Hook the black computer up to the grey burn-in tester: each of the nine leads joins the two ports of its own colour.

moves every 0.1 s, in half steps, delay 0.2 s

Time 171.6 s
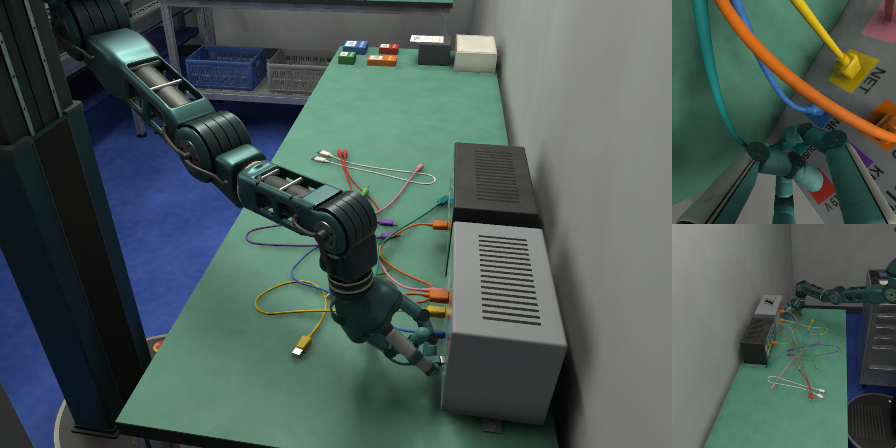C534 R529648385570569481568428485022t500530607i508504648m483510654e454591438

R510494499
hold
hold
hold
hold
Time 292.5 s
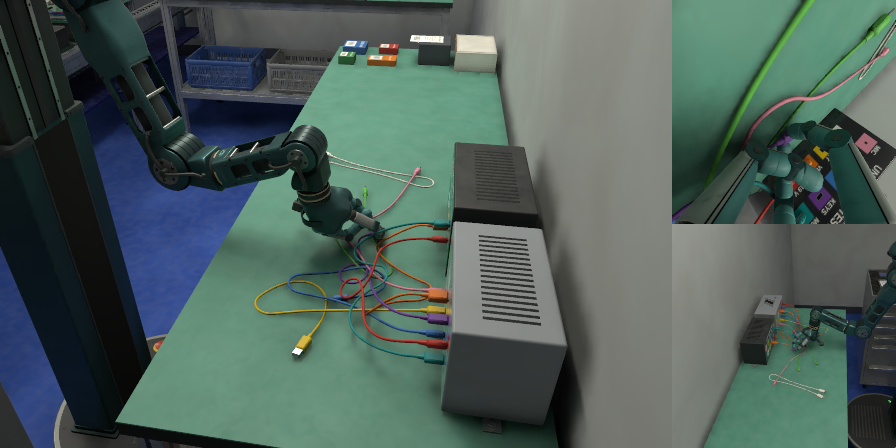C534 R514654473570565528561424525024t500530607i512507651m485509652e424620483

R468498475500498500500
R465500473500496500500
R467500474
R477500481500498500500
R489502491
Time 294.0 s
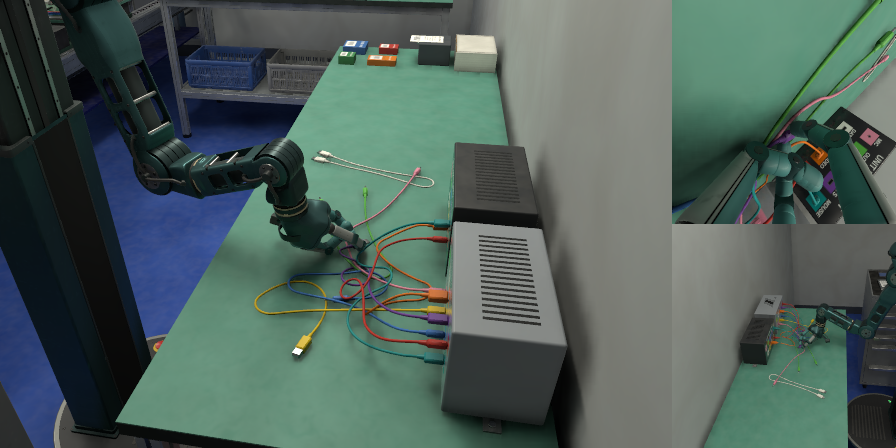C534 R505656465570565530559424526027t500530607i516509655m485509655e418621482

R502500501500500500500i497498496m507496494
R500500500i498499496m505497495
Ri497498495m503498495
Ri493496494m501499497
Ri490494494m500500499
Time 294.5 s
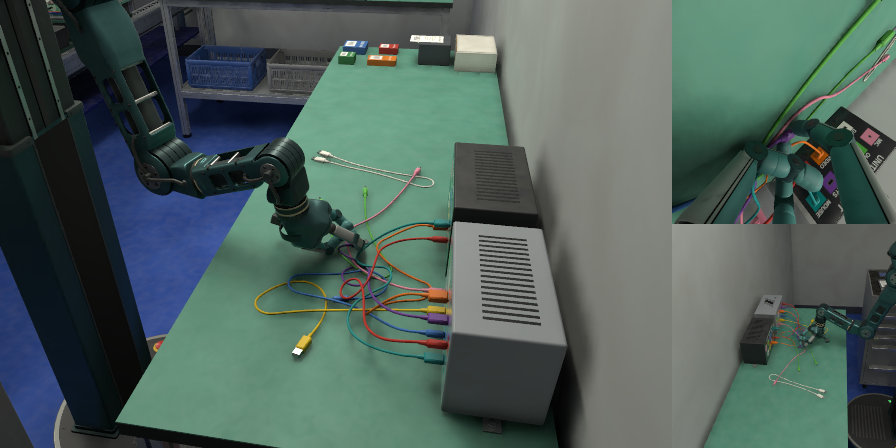C534 R505656465570565530559424526025t500529607i517510653m488507651e418621482

hold
R499502502
R500502504501498503500
R500502504
hold
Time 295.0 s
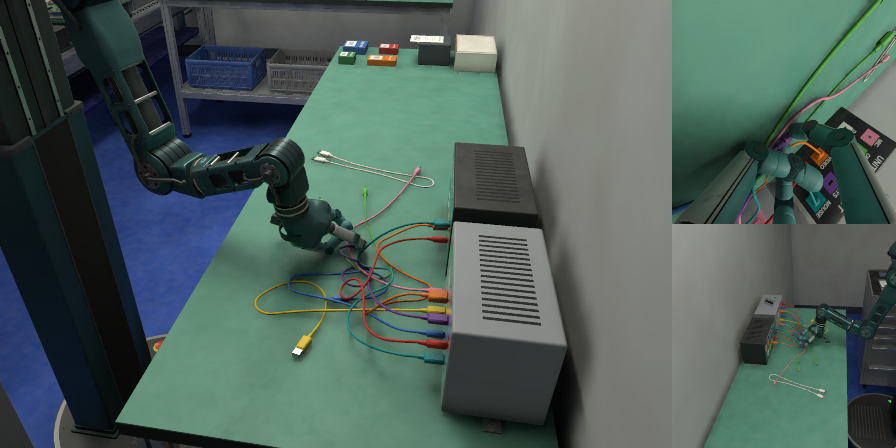C534 R505656466569565530560424526025t500530607i513508650m484509651e418621482

hold
hold
R500492500
R500484500
R507482497
R514484492500502500500
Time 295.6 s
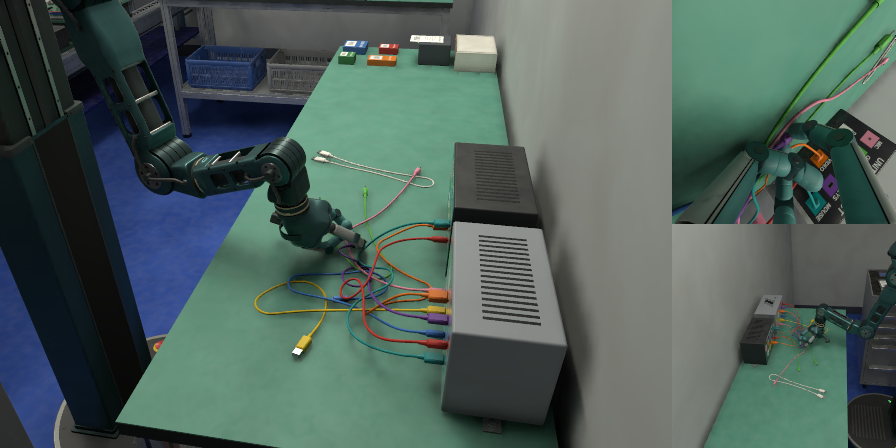C534 R505655466569566530560425526026t500529607i513508650m484509651e419621481

R531490484500508500500
R545498477500516500500
R552500474500520500500
R548500476500520500500
R532500483500512500500
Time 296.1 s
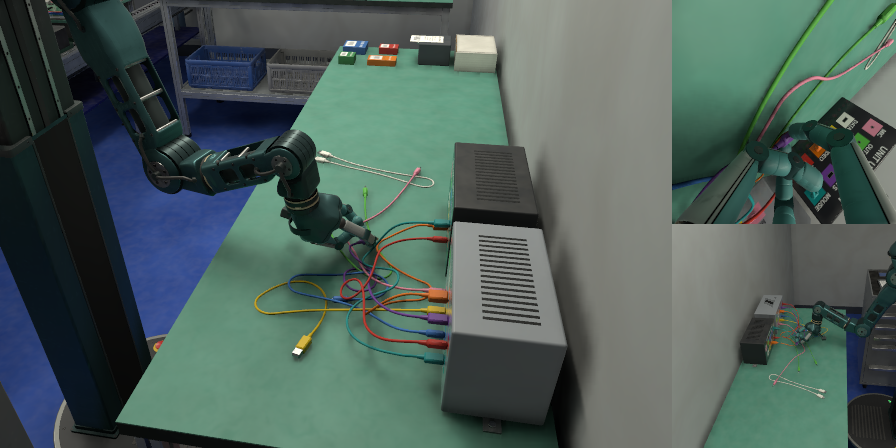C534 R513653462571566525562425521025t500529607i513508650m484509651e426618479

R515502491
R505514496
R500528500
R499524502
R499514502
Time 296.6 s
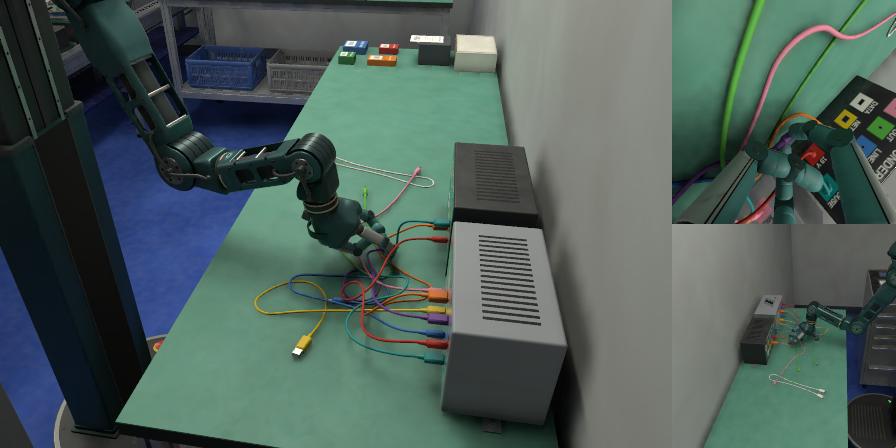C534 R519655458573566519564425516025t500529607i513508650m484509651e429617477

Ri501501504m503498502
Ri498499503m507496502
R500506500i496498503m510494501
R501504503i497498502m511494499
R502506504i495497500m511494496
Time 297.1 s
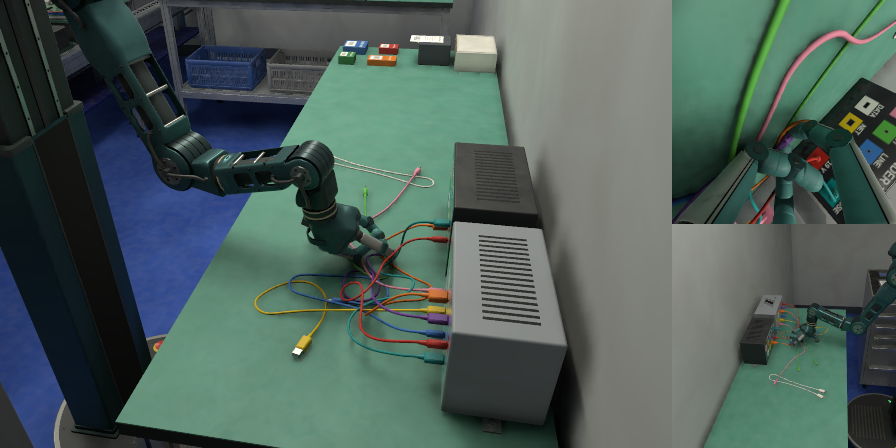C534 R519656458574565519563424517026t500530607i514508652m484509653e429617478

Ri494496497m510494493
R500502500500500500500i493496495m503498496
Ri497498496m499501497
Ri498499496m497502497
Ri498499496m497502497
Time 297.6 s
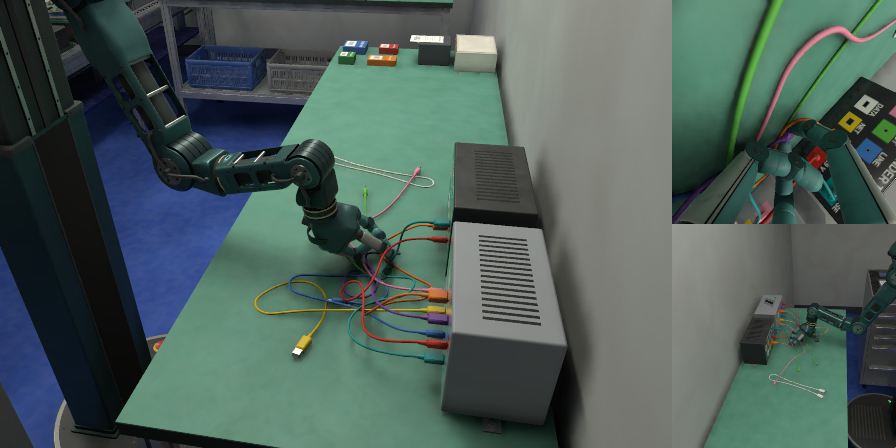C534 R519656458574565519563424517025t500529607i515509655m487508653e429617478

Ri496498495m499501497
Ri495497496m501499499
Ri495497498m504498502
Ri496498501m509495501
Ri495497502m510494501
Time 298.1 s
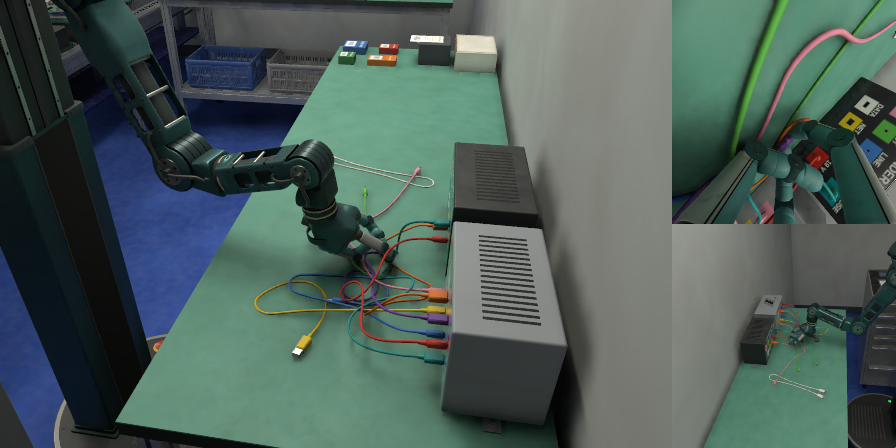C534 R519656458574565519563424517026t500529607i513508650m483510650e429617478

Ri494497502m510494500
Ri494497502m511494498
hold
R502502501
hold
